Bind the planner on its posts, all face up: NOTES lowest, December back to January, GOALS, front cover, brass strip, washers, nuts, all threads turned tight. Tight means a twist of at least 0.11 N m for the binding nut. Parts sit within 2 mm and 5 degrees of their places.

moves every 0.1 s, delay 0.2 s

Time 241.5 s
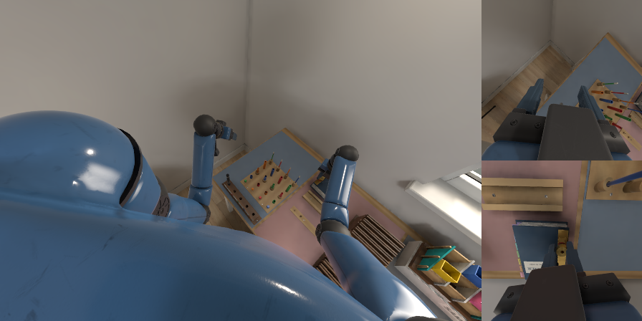C559 R604693331500600500425500566021e571640259 L485650372526583550594491467070e458651281

R500501500500524500500
R500501500500546500500 L500500500
R500501500500556500500
R501501499500558500500
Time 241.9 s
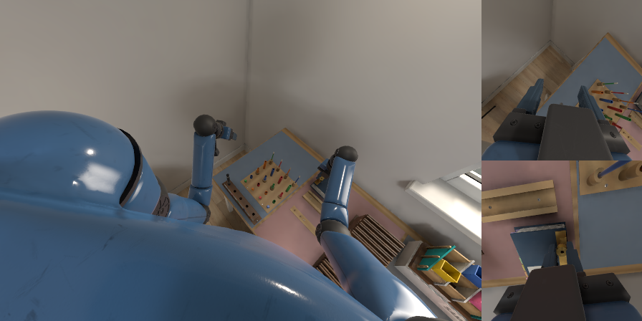C559 R604693331500600500452500588021e571640259 L485650372526583550594491467070e458651281

R501501499500558500500
R501501499500558500500
R500501499500558500500
R500501499500558500500
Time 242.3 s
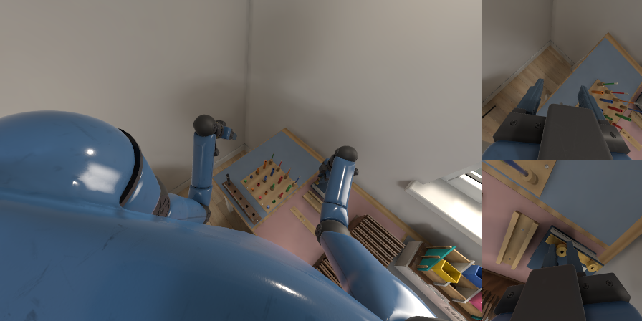C559 R605693331500600500537500593021e571640259 L485650372526583550594491467070e458651281

R500501499500558500500
R500501498500558500500
R500501498500558500500
R500501498500558501500
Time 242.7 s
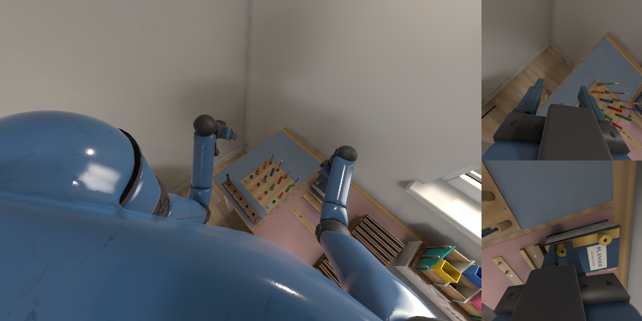C559 R604693331500600500595500530021e571640259 L485650372526583550594491467070e458651281

R500501498500558501500
R500501498500558500500
R499501498500558500500
R499501498500558501500
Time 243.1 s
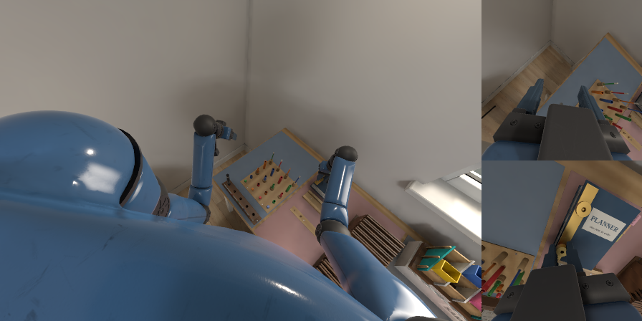C559 R605694331501600500584500446021e571640259 L485650372526583550594491467070e458651281

R499501498500558501500
R499501498500558501500
R499501499500558501500
R499501499500558501500
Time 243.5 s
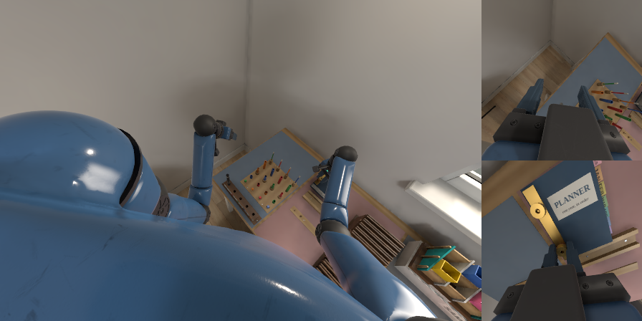C559 R605694331501600500511500401021e571640259 L485650372526583550594491467070e458651281

R499501499500558501500
R499501499500558501500
R499501499500557500500
R499501499500558500500
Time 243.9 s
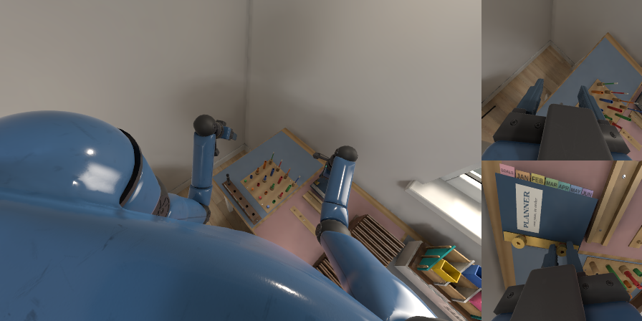C559 R605694331500600500431500428021e571640259 L485650372526583550594491467070e458651281

R499501500500558500500
R499501500500554500500
R500501500500534500500
hold
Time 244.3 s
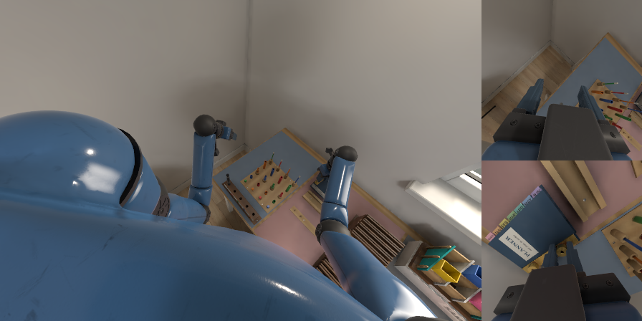C559 R605694331500600500401500511021e571640259 L485650372526583550594491467070e458651281

hold
hold
R500501500500500500510
R500501500500500500509
hold
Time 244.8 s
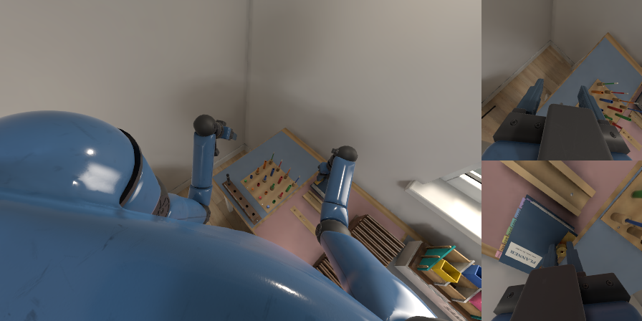C559 R605694331500600500401500516021e571640259 L485650372526583550594491467070e458651281

hold
R500501500
hold
R500499500501486500500
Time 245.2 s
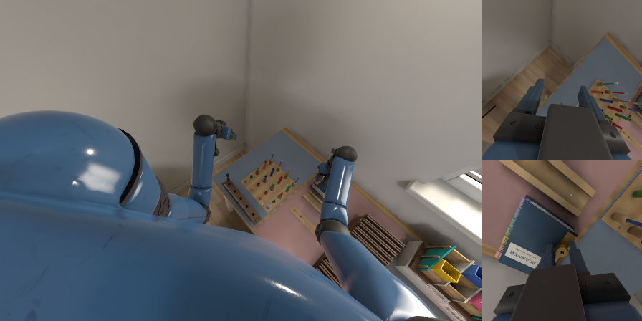C559 R604694331500600500401500516030e571640259 L485650372526583550594491467070e458651281

R500499500500462500500
R500500500500447500500
R500500500500442500500
R500500500500441500500
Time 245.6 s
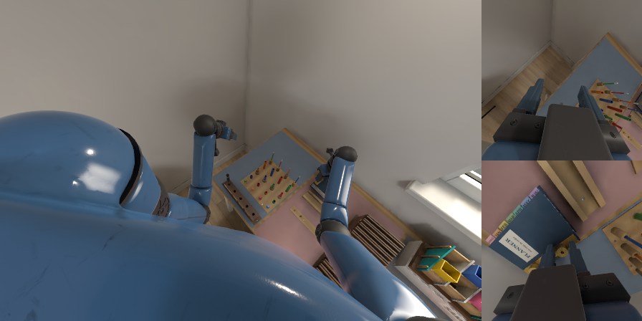C559 R604694331500600500405500468030e571640259 L485650372526583550594491467070e458651281

R500500500500441500500
R500499500500441500500
R500499499500441500500
R500500499500441500500
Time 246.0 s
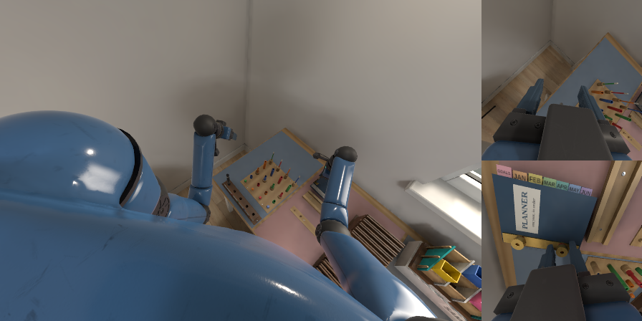C559 R605694331500600500466500406030e571640259 L485650372526583550594491467070e458651281

R500500500500442500500
R500500500500441500500
R500500500500441500500
R499500500500441500500
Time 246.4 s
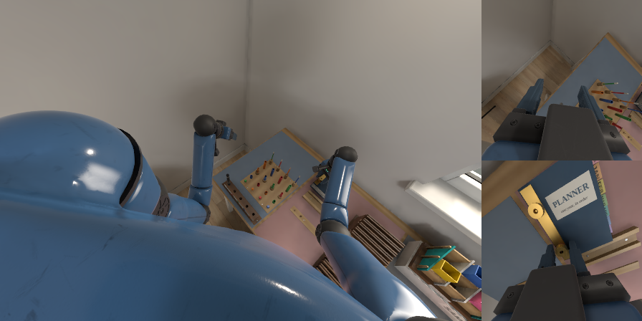C559 R605694331500600500552500414030e571640259 L485650372526583550594491467070e458651281

R500499500500441500500
R500499500500441500500
R500500500500442499500
R500500500500441499500
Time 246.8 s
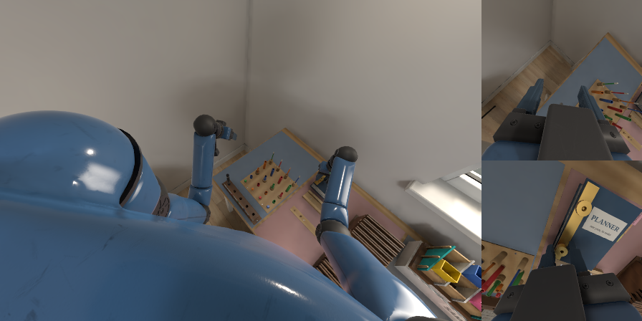C559 R605694331500600500599500487030e571640259 L485650372526583550594491467070e458651281

R500500499500441500500
R500500499500441500500
R500500500500441500500
R500499500500441500500
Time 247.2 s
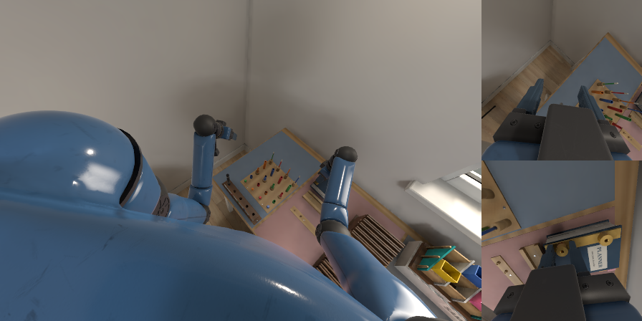C559 R605694331500600500572500569030e571640258 L485650372526583550594491467070e458651281

R500499500500441500500
R500500500500455500481
R499500500500479500500
hold
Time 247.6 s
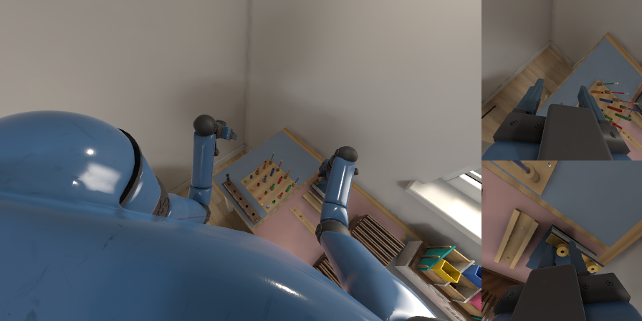C559 R605694331500600500499500600030e571640259 L485650372526583550594491467070e458651281

hold
R500500499500500500500
hold
R500500499500513500500
R500500499500537500500
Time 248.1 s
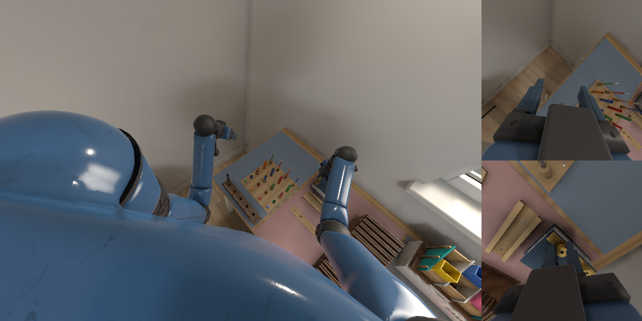C559 R604694331500600500494500600021e571640259 L485650372526583550594491467070e458651281

R500500499500554500500
R500500499500558500500
R500500499500559500500
R500500499500559500500
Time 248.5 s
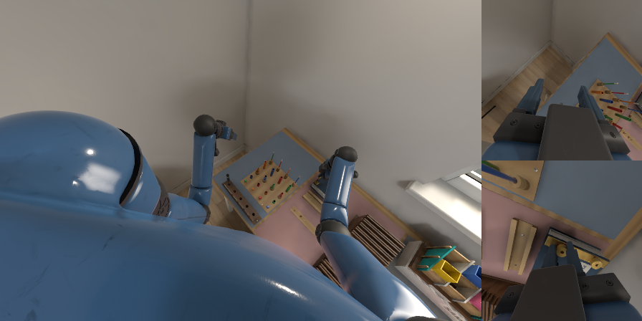C559 R604694331500600500551500586021e571640258 L485650372526583550594491467070e458651281

R500500499500559500500
R500500499500559500500
R500500499500559500500
R500500499500559500500
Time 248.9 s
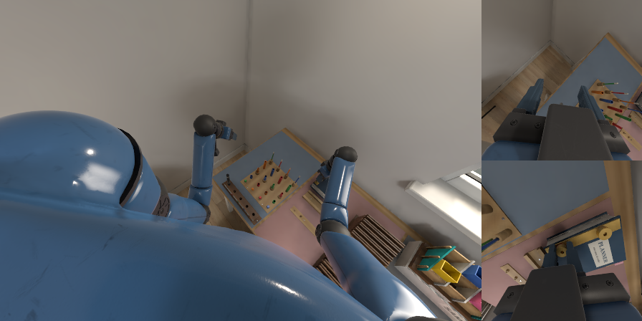C559 R604694331500600500599500514021e571640258 L485650372526583550594491467070e458651281

R500500499500559500500
R500500499500559500500
R500500499500559501500
R500500499500559501500
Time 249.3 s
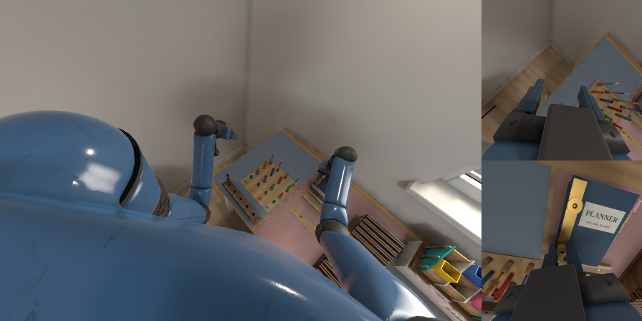C559 R605694331500600500573500431021e571640259 L485650372526583550594491467070e458651281

R500500499500559500500
R499500499500559500500
R499500499500558500500
R499500499500558500500
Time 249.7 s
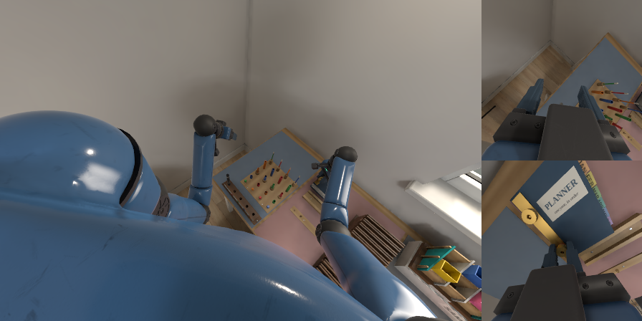C559 R605694331500600500492500400021e571640259 L485650372526583550594491467070e458651281

R500500500500559500500
R500500500500559500500
R500500500500559500500
R500500500500559500500
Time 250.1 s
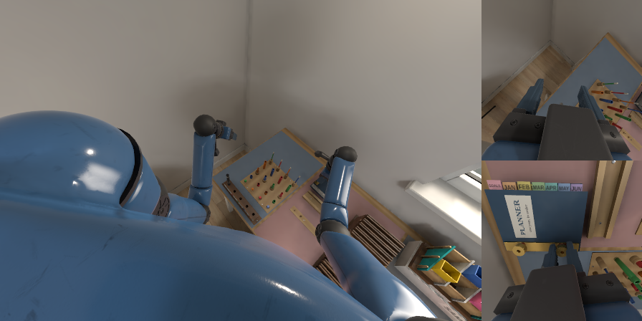C559 R605694331500600500418500443021e571640259 L485650372526583550594491467070e458651281

R500500500500546500500
R500500500500522500500
hold
hold
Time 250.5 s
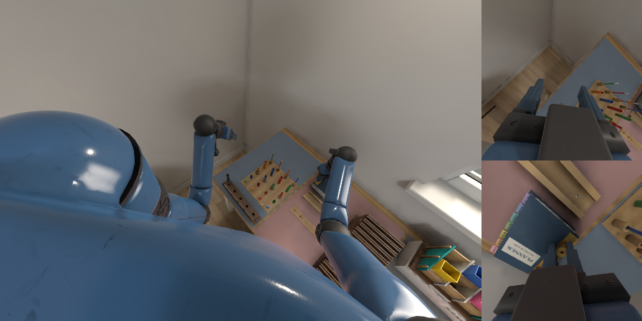C559 R604694331500600500401500514021e571640259 L485650372526583550594491467070e458651281

R500500500500500500510
hold
hold
hold
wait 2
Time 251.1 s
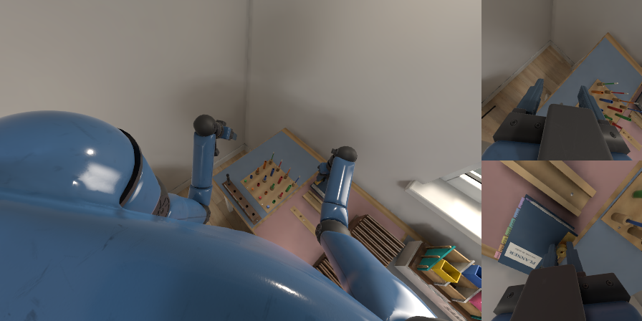C559 R604694331500600500401500515027e571640259 L485650372526583550594491467070e458651281

R500499500500496500500
R500499500500475500500
R500499500500453500500
R500500500500443500500
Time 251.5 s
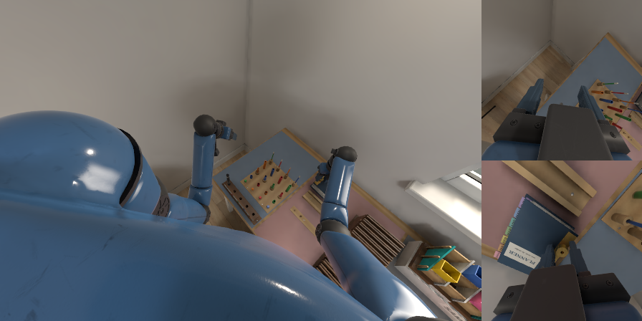C559 R604694331500600500400500508031e571640259 L485650372526583550594491467070e458651281

R500500500500441500500
R500500499500441500500
R500499499500441500500
R500499500500442500500
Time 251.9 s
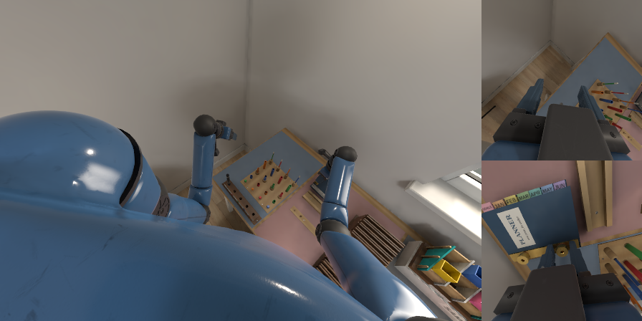C559 R605694331500600500429500430031e571640259 L485650372526583550594491467070e458651281

R500500500500441500500
R500500500500441500500
R500500500500441500500
R500500500500441500500
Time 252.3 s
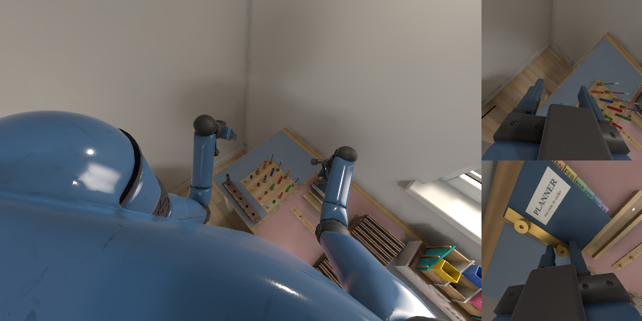C559 R605694331500600500510500400031e571640259 L485650372526583550594491467070e458651281

R499500499500441500500
R499500499500441500500
R500500500500442500500
R500500500500442500500
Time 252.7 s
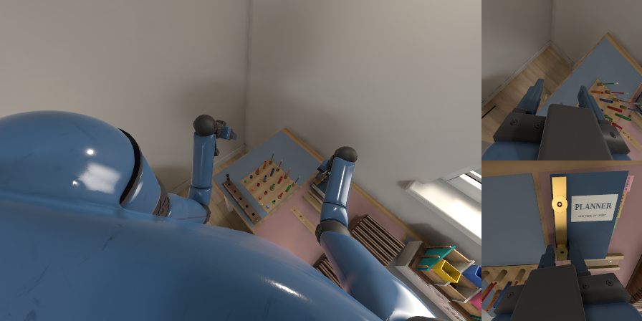C559 R604694331500600500584500446031e571640258 L485650372526583550594491467070e458651281

R500499500500441499500
R500499500500441499500
R500500500500441500500
R500500500500441500500
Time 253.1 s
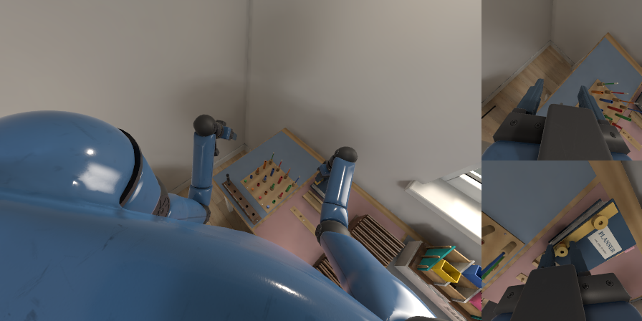C559 R604694331500600500595500531031e571640258 L485650372526583550594491467070e458651281

R500500500500441500500
R500499500500441499500
R500499500500445499480
R500500499500466500500
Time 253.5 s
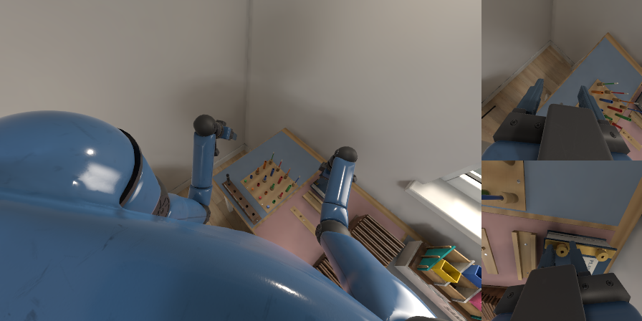C559 R604694331500600500535500594031e571640259 L485650372526583550594491467070e458651281

R500500499500488500500
hold
hold
hold
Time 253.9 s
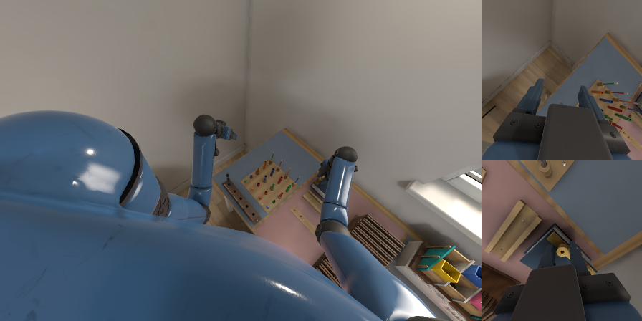C559 R605694331500600500494500600023e571640258 L485650372526583550594491467070e458651281

R500500500500504500500
R500500500500525500500
R500500500500547500500
R500500500500557500500
